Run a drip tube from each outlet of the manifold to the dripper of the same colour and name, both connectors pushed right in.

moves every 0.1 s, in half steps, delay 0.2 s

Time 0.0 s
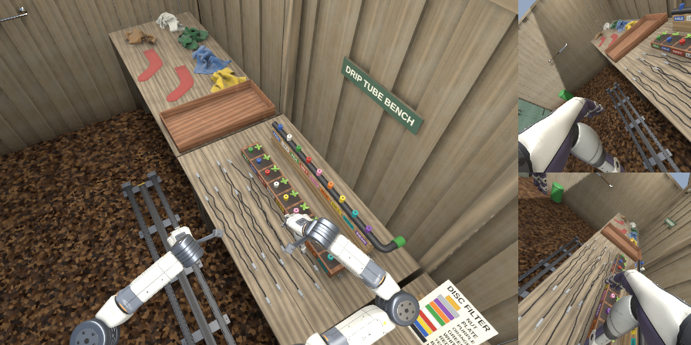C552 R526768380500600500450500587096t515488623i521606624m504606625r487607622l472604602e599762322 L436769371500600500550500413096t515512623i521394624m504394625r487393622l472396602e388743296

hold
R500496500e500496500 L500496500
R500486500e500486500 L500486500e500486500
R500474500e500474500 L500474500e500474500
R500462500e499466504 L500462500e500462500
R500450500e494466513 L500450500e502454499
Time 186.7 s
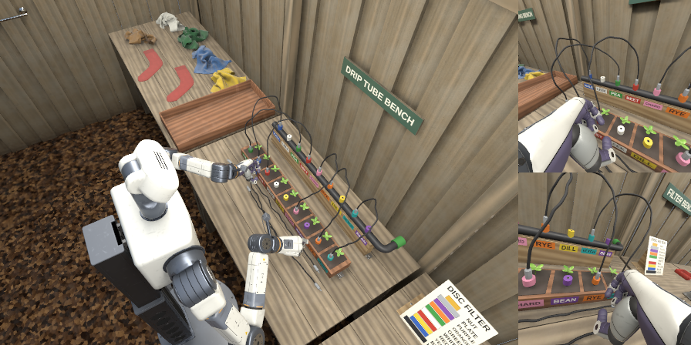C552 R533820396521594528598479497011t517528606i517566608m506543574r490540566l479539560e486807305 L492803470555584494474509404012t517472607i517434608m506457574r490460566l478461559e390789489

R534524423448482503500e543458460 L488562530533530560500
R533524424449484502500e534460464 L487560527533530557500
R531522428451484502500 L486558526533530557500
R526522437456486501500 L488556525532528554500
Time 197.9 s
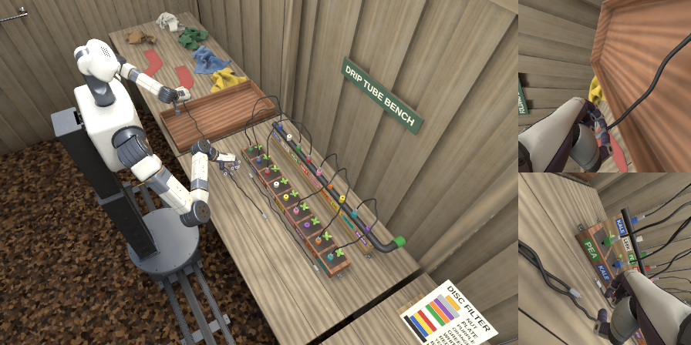C552 R464832498529588463584495554012t517528606i517566608m506543574r490540566l479539560e430798420 L384823624467579552415500447001t518465606i520443608m506455562r490457556l478458550e307760623

R564502414500496500500
R564504414500496500500
R563506411500494500500
R563504411500494500500
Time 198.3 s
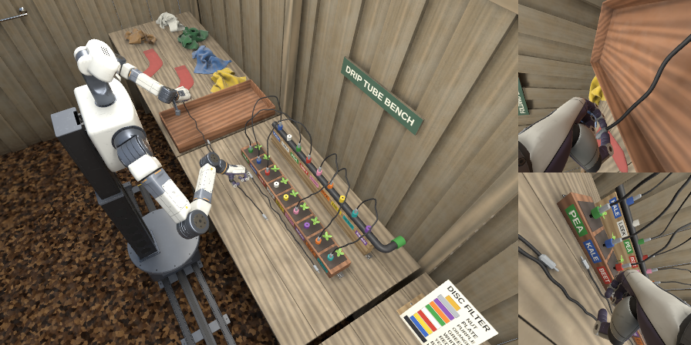C552 R476833481531588464582495557011t517528606i517566608m506543574r490540566l479539560e432786401 L384823624467579552415500447001t518465606i520443608m506455562r490457556l478458550e307760623

R562504413502494501500
R560504417
R554504423500496500500
R548504433
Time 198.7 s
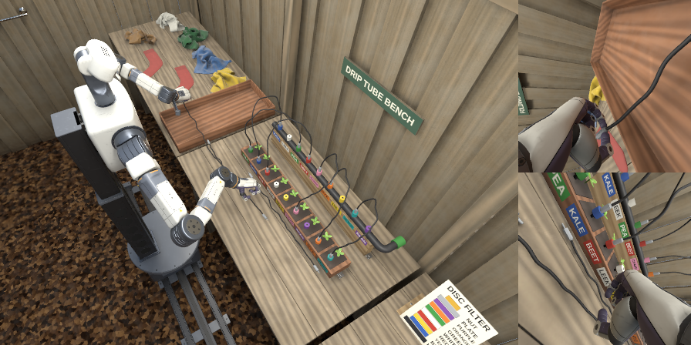C552 R489834463532588465579495561011t517528606i517566608m506543574r490540566l479539560e431771387 L384823624467579552415500447001t518465606i520443608m506455562r490457556l478458550e307760623

R540502444501496498500
R530502457
R515502476500498500500
hold
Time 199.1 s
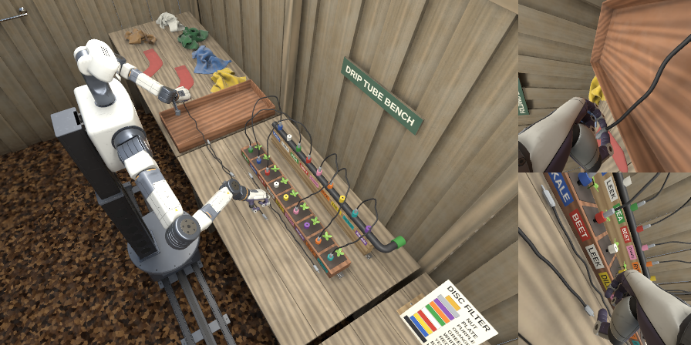C552 R500835448533588466578495562012t517528606i517566608m506543574r490540566l479539560e430760381 L384823624467579552415500447001t518465606i520443608m506455562r490457556l478458550e307760623

R500500500
hold
R500504500
R500524500500504500500
R498544499500508500500e501532514
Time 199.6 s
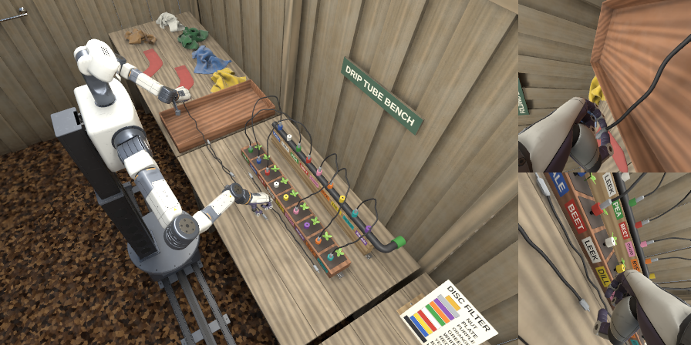C552 R502835445533588467577495563012t517528606i517566608m506543574r490540566l479539560e430758380 L384823624467579552415500447001t518465606i520443608m506455562r490457556l478458550e307760623

R498554499
R500548500500504500500
R498542499
R498530499
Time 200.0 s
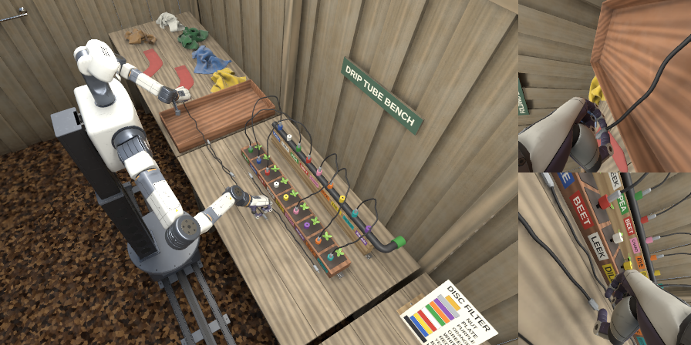C552 R502842445532588466580495560011t517528606i517566608m506543574r490540566l479539560e430763382 L384823624467579552415500447001t518465606i520443608m506455562r490457556l478458550e307761623

R500516500
hold
hold
Rt501505501i501495500
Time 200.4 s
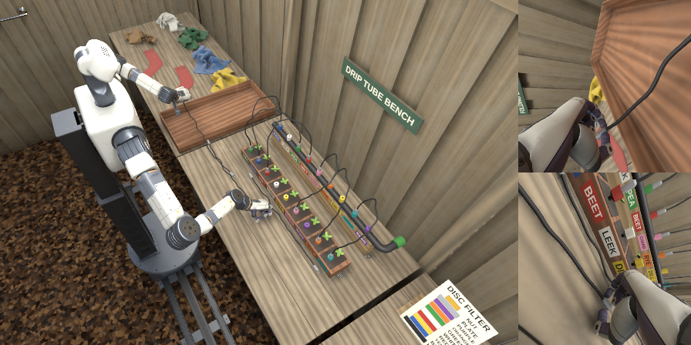C552 R501849445531588465580495560011t517528606i517566608m506543574r490540566l479539560e429768384 L384823624467579552415500447001t518465606i520443608m506455562r490457556l478458550e307760623

R503502499 Lt503489496
Ri501495500
R500502500i500495500
R500502500i500495500
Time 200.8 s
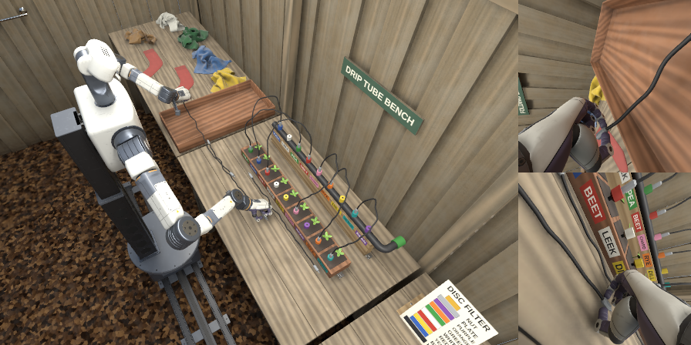C552 R502849445531588465580495560006t517532606i518562608m506543574r490540566l479539560e429768384 L384823624467579552415500447001t518465606i520443608m506455562r490457556l478458550e307760623

R501502498t500502500i500495500
Rt500499499i500499499
Rt501509495i502490494m500500499r500501498l500500499
Rt503520487i505481486m500500497r500500497l500500497
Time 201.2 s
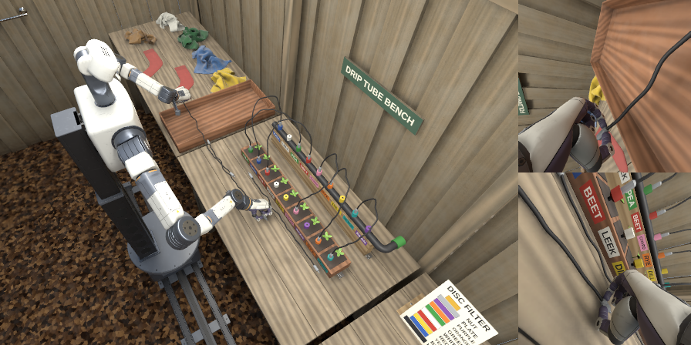C552 R502849445532588465580495560003t517533607i518558609m506543574r490540566l479539560e429768384 L384823624467579552415500447001t519465606i520444608m506455562r490457556l478458550e307761623

Rt503521487i504481486m500500497r500500497l501500497
R501498498t503522486i505479485m500500497r500500497
R505484491t502517490i504483488m500500497r500500497l501501497 L498500504
R511470481500502500500t502512494i503486492m500500497r500500497 L496500507
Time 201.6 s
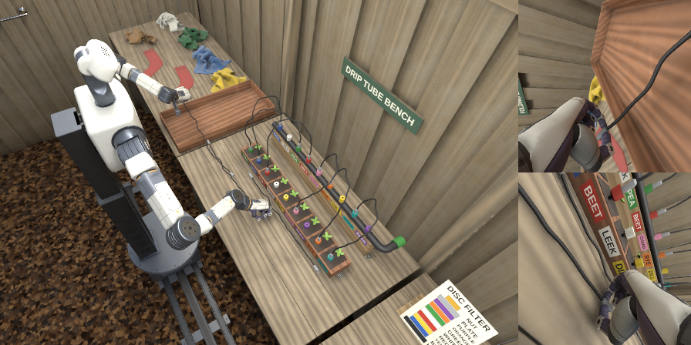C552 R502849445531588465580495560000t518535605i519557607m506543571r490540563l479539557e429768384 L384823624467579552415500447001t519465606i520444608m506455562r490457556l478458550e307761623

R518470460500506500500t501509496i502489494m500500497r500500497l500500498 L495500509
R521478441499510502500m500500497r500500497l500500498 L495500509
R525488427496512503500i503488493m500500497l500500498 L494500511
R526492423498514504500 L494500511
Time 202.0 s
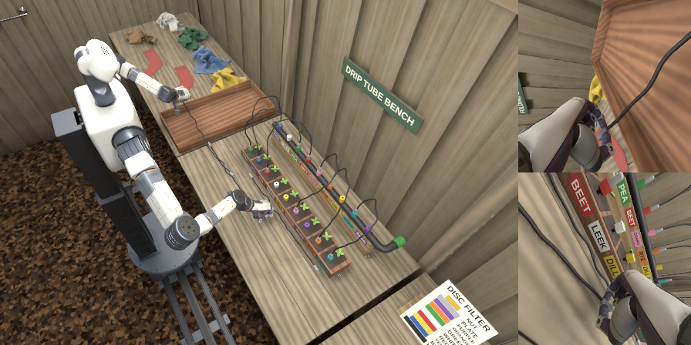C552 R504844439530588464582495557000t518535605i518557608m506544567r490540560l479539554e429763382 L383823625467579552415500447001t519465606i520444608m506455562r490457556l478458550e307760623

R526496420498516504500t501510495m500500497r500501498l500501498 L491500511
R525496422499514502500 L491500513
R523498421499514502500 L492500514
R523500421499512502500m500502499r499502499l500501499 L492500514
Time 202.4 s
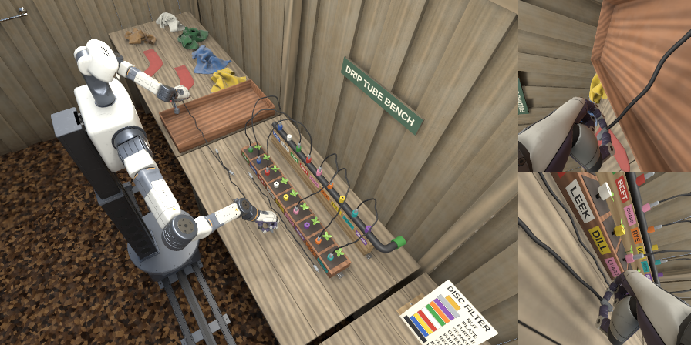C552 R509842423524588460587498549000t518535605i518557608m506544564r491540557l479540552e429755379 L382823628467579552415500447001t519465606i520444608m506455562r490457556l478458550e305758623

R524504420499512502500 L492500514
R523506421497510501500 L492500514
R523508421497508501500 L493500512
R523510421499506502500 L493500512
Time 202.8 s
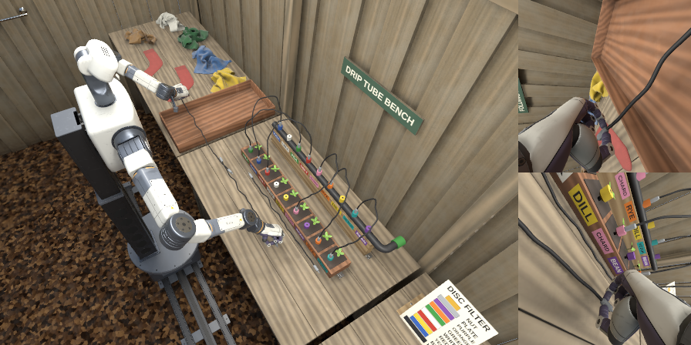C552 R514843406520589458591499541001t518535605i519557608m506545562r490542556l478541551e428751377 L380823630467579552415499447001t519465606i520444608m506455562r490457556l478458550e303755623

R523512421500506500500 L494500511
R522512423 L495500509
R520514427500504500500t501511494i503487492r500501500 L495500509t501488494
R518512435500504500500t501510495i502488493 L495500509
